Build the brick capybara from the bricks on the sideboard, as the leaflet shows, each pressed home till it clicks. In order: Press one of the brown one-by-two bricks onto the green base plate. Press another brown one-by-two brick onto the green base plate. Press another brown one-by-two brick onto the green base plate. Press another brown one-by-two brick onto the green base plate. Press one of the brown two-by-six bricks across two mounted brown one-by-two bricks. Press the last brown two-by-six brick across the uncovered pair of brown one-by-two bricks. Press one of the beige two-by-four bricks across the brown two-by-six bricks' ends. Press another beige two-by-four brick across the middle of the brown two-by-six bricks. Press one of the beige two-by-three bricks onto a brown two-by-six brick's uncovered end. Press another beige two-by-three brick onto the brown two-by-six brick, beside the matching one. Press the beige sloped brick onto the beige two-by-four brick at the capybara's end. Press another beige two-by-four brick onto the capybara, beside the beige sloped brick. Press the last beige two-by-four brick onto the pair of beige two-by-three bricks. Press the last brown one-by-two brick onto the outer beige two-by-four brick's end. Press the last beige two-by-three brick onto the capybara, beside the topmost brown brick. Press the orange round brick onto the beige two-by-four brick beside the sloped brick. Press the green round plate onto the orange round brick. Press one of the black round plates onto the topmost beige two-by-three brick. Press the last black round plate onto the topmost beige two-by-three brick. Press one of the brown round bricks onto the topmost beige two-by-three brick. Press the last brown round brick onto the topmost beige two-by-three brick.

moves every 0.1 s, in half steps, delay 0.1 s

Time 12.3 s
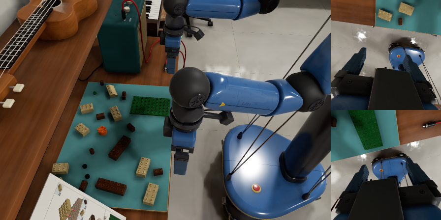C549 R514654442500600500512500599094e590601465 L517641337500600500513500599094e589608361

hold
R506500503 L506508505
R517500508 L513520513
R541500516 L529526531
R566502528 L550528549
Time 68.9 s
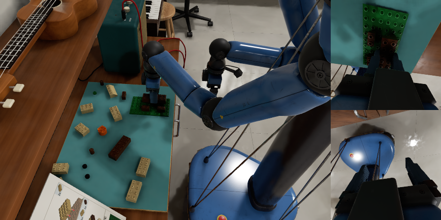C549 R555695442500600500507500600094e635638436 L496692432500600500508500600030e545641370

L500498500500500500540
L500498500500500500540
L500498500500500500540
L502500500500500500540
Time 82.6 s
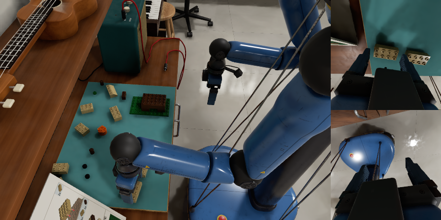C549 R555695442500600500507500600094e635638436 L483694336500600500525500597076e560653333

L500514500
L498510500
L500506500
hold
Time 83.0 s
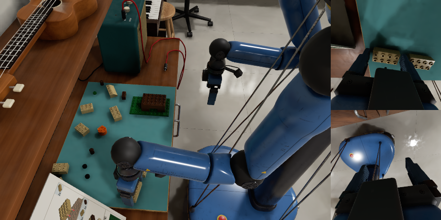C549 R555695442500600500507500600094e635638436 L482698336500600500525500597076e561653333

hold
L500500500
hold
hold
L500500500500500500475
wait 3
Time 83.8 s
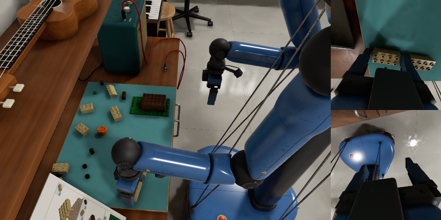C549 R555695442500600500507500600094e635638436 L483698336500600500525500597076e561653333

hold
hold
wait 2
L500484500
L500470502
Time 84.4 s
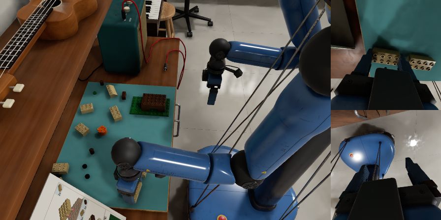C549 R555695442500600500507500600094e635638436 L483698336500600500525500597062e561653333

L495462509
L488460525
L478464553500496500500
L471470585500494500500
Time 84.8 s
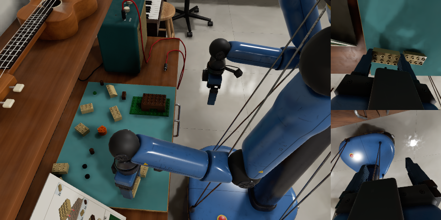C549 R555695442500600500507500600094e635638436 L481690339500600500525500597062e558652333

L478478608500494498500
L490486620500494500500
L508490625502494500500
L524494625502492500500
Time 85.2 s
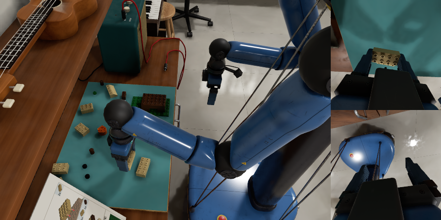C549 R555695442500600500507500600094e635638436 L477686361500600499521501598062e550650340

L540496621502492500500
L549496619502494500500
L556494614502494500500
L560494612502492498500
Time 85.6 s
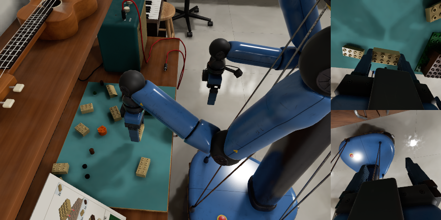C549 R555695442500600500507500600094e635638436 L484684388500600499515501599062e550649348

L560492612502492498500
L558490612500494500500
L549494606500494500500
L539502593502494498500
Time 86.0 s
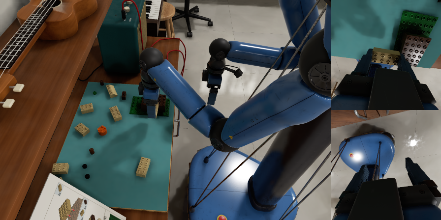C549 R555695442500600500507500600094e635638436 L499682416500600499510501600062e550646361

L523510564
L511512536502498500500
L504508517
hold
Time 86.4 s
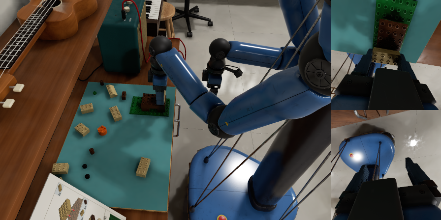C549 R555695442500600500507500600094e635638436 L503684428500600500507500600062e550644366

hold
hold
hold
L500504498
L502508498
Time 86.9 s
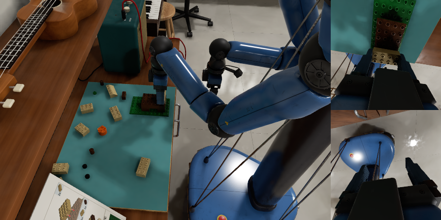C549 R555695442500600500507500600094e635638436 L503684428500600500507500600062e550644366

L502510498
L502508500
L500504500
hold
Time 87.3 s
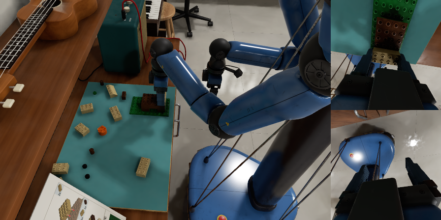C549 R555695442500600500507500600094e635638436 L503686428500600500507500600062e550644365

hold
L500510500
L500518500
L500524500
L500530500
hold
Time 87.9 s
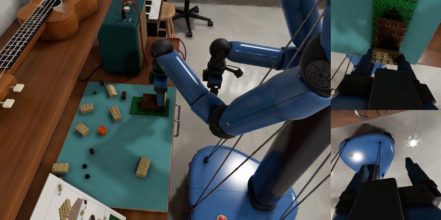C549 R555695442500600500507500600094e635637436 L503687428500600500507500600062e550644365

hold
L500514500
L500504498
L500502500
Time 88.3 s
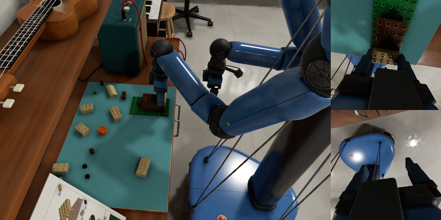C549 R555695442500600500507500600094e635638436 L503687428500600500507500600062e550644365

hold
hold
L500500498498502500512
L500498500
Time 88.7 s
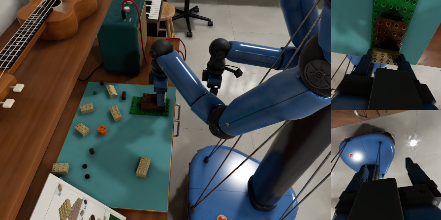C549 R555695442500600500507500600094e635638436 L503687428500600500507500600062e550644365

L500498500500500500500
hold
hold
hold
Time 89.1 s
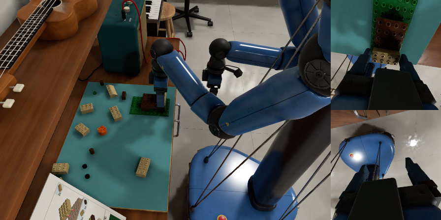C549 R555695442500600500507500600094e635638436 L503687428500600500507500600074e550644365

hold
hold
L500476500
L498456498
L493460493500506500500
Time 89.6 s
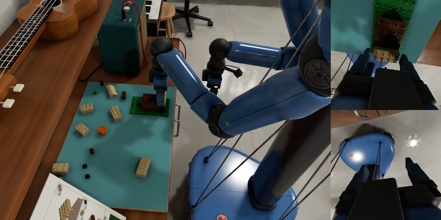C549 R555695442500600500507500600094e635638436 L503683428500600500507500600074e550644365

L483478481500516498500
L464492458500532498500
L445502437500548500500
L433508421500560500500
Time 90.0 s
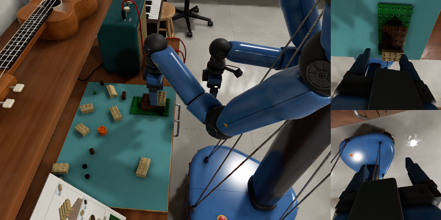C549 R555695442500600500507500600094e635638436 L497679421500600500525500597074e548644364

L424510414498566500500
L420510411498570502500
L421510409500570502500
L421512409500570500500
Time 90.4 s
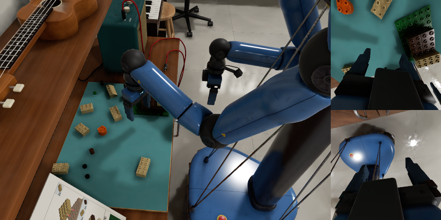C549 R555695442500600500507500600094e635638436 L480681402500600500569500572074e543644357

L420512411500570500500
L420512411500570502500
L420514411500570502500
L418512411500570502500
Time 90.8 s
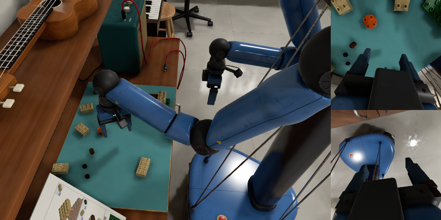C549 R555695442500600500507500600094e635637436 L463684382501600501596499527074e535643351

L421512409498570502500
L421512409498570502500
L420512411500570502500
L418510411500570502500
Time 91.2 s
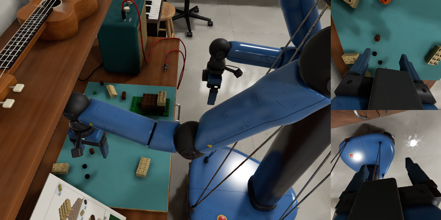C549 R555695442500600500507500600094e635637436 L443687360501600500595500468074e521636343

L420510413500570502500
L427508420500564502500
L438506430500554502500
L457504453500538502500
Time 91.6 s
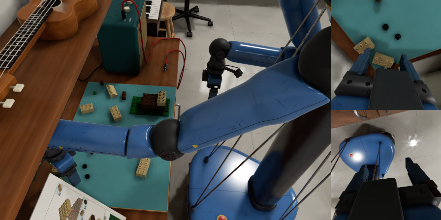C549 R555695442500600500507500600094e635637436 L429689343500600500572500431074e510627338

L474502474498522502500
L487500490498510502500
hold
L500498502500500500500
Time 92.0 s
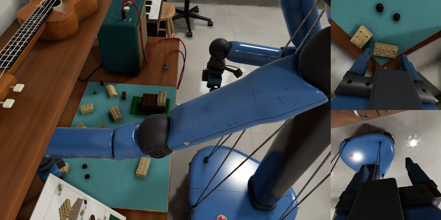C549 R555695442500600500507500600094e635637436 L424690338500600500561500421074e503619335

hold
hold
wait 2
L500502500
L500518500
